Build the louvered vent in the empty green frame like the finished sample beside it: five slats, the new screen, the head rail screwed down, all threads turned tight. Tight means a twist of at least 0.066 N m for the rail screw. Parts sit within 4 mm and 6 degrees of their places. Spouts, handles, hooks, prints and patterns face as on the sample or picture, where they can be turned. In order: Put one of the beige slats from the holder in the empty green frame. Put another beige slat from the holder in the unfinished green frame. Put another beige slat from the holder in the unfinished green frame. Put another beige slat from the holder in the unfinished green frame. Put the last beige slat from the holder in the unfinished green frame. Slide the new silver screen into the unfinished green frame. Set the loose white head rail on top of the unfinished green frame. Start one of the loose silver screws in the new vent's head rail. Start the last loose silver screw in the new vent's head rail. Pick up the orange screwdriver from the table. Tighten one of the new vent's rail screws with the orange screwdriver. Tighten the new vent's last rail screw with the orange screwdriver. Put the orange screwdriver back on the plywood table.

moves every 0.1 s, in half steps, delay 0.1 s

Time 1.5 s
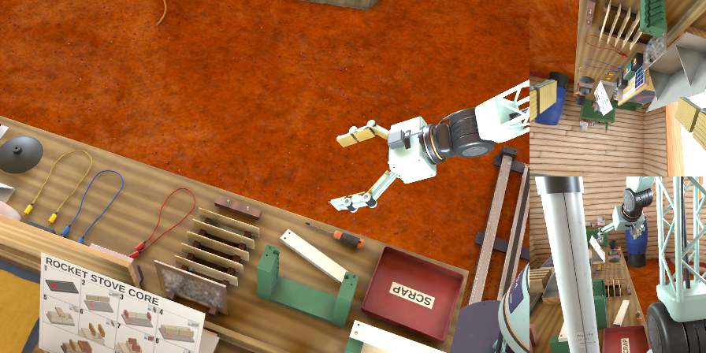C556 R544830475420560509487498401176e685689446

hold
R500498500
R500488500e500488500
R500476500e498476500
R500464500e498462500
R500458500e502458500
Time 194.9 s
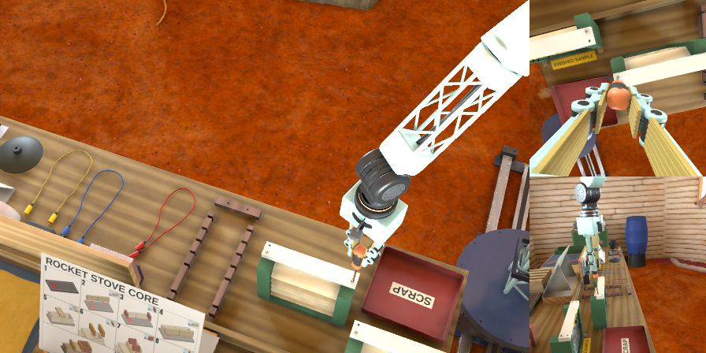C556 R559856435499600500421499561029e634687469

R500500502500418500500
R500500500500418500500
R500498500500418500500
R500498500500418500500
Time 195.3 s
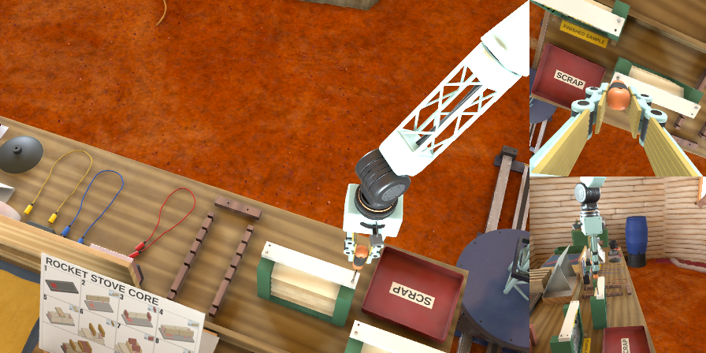C556 R559856435499600500400499504029e634687469

R500500500500418500500
R500500500500418500500
R500500500500420500500
R500500500500444500500
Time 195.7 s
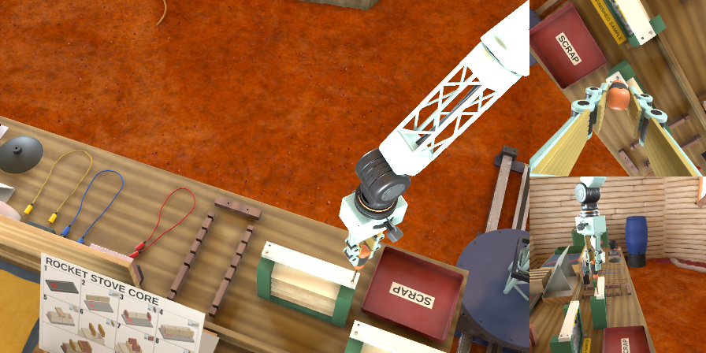C556 R559856435499600500415499447029e634687469

R500500500
hold
R500498500500500500500
hold
R500500500
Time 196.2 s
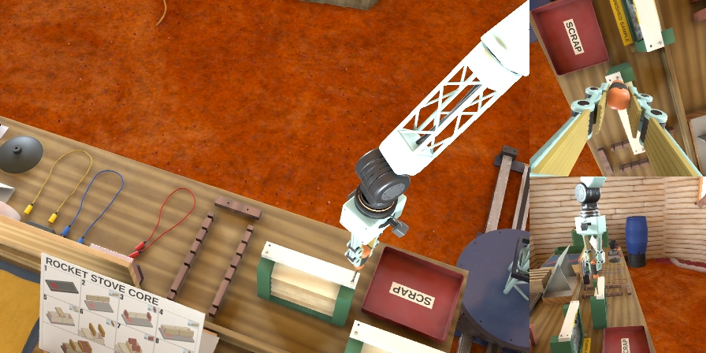C556 R559856435499600500426499433029e634687469

hold
R500502500
R500508500
R500514500
R500512502500526500500
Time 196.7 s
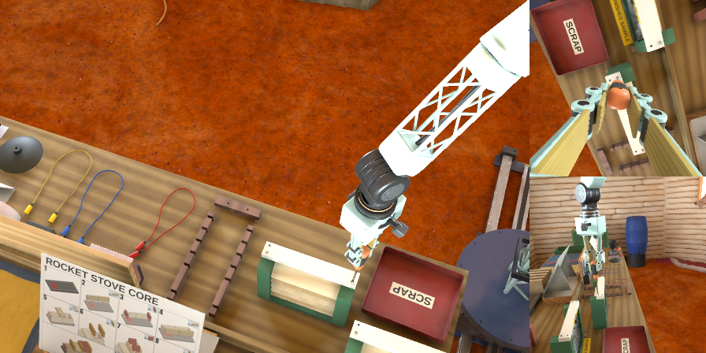C556 R559858435499600500426500433029e634687469

R500506502500560500500
R500506502500580500500
R498506502500584500500
R500506502502584500500
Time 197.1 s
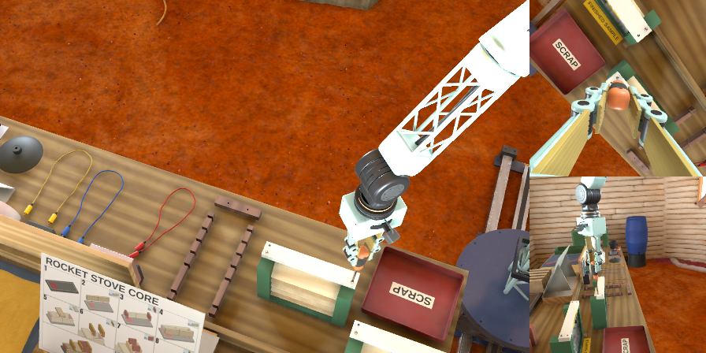C556 R559858435499600499405499470029e633687469

R500506502502584500500
R500506500502582500500
R500506500502582500500
R500506500500584500500
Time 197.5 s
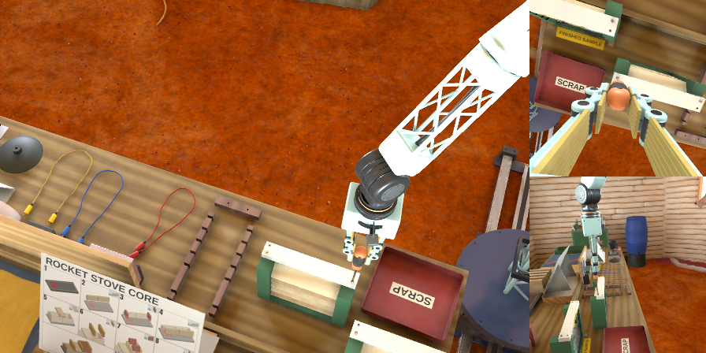C556 R559858435499600500404499529029e633687469

R500506502500584500500
R500506502500584500500
R500506500500584498500
R500506500500584498500
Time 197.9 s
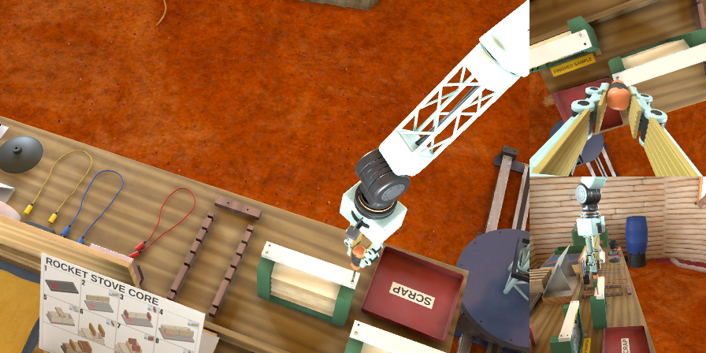C556 R559858435499600500438500579029e634687469

R500506500500584500500
R502506500500584500500
R502506500500584500500
R500506500500584500500
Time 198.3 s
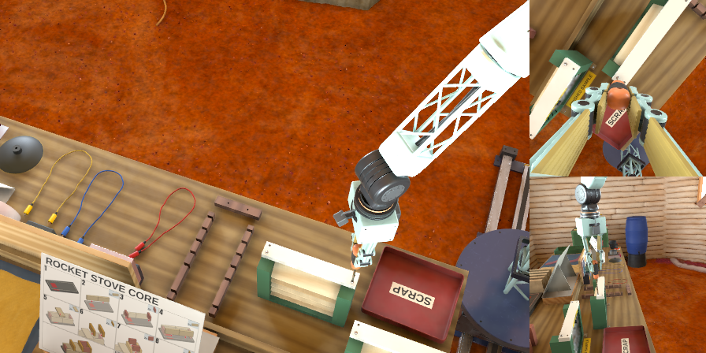C556 R559858435499600500495500600029e633687469

R500506502498584500500
R500508502498584498500
R500508500498584498500
R500508500500584500500
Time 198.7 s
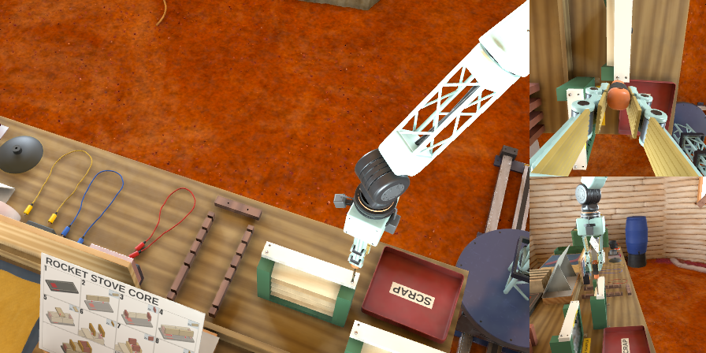C556 R559858435499600499553501585029e633687469

R500508498500582500500
R500508500500582500500
R500508500498584500500
R500508500498584500500
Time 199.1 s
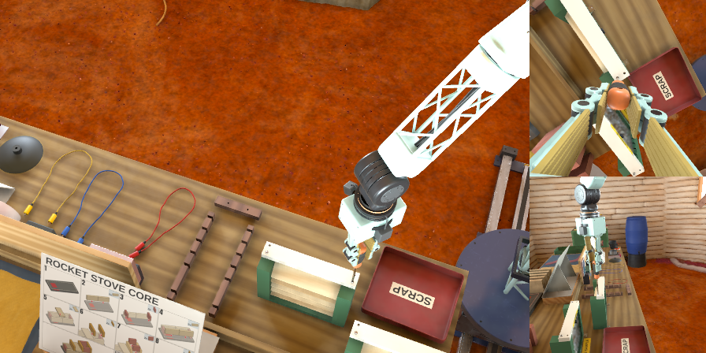C556 R559858435500600501592500539029e633688468

R500508500498584500500
R500508500500584500500
R500508500498584500500
R500508500498584502500
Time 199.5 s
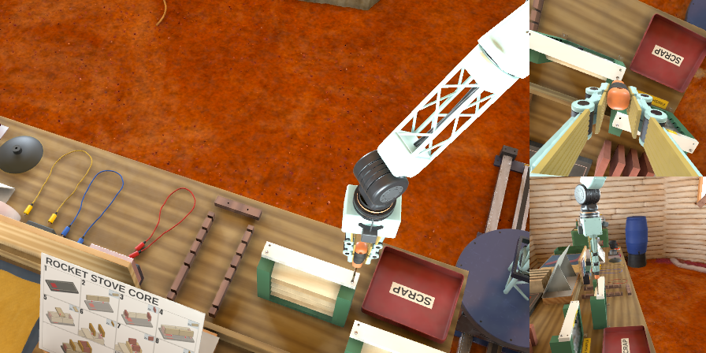C556 R559858435500600500598500479029e633688469

R500508500498584500500
R500508500500584500500
R500508500500562502500
R500508500500530502500
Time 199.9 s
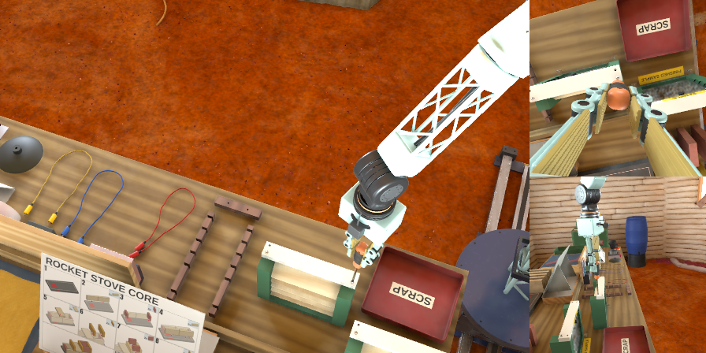C556 R559858435500600500569500428029e633688469

hold
hold
R500506502
R500498500
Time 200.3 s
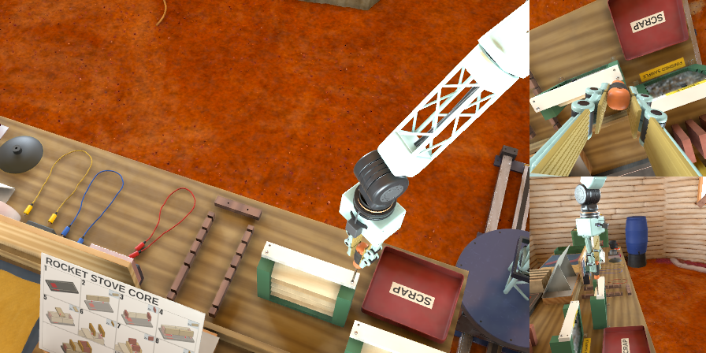C556 R559858435500600500564500423029e633688469

R500492500500494500500
R498490500500466500500
R500494500500436500500
R500498498500420500500
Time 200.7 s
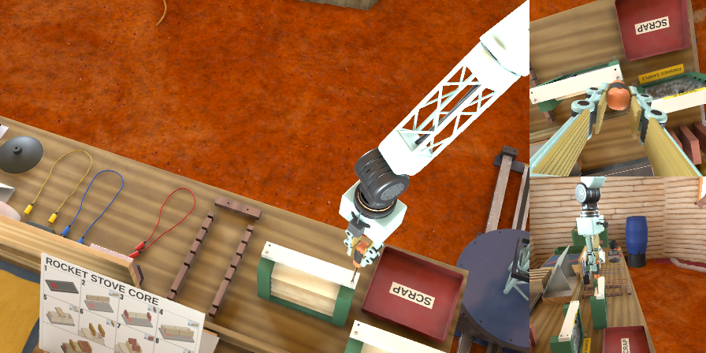C556 R559857435499600500576500435029e634687469

R500500498500418500500
R500500500500420500500
R500500500500420500500
R500500500500418500500
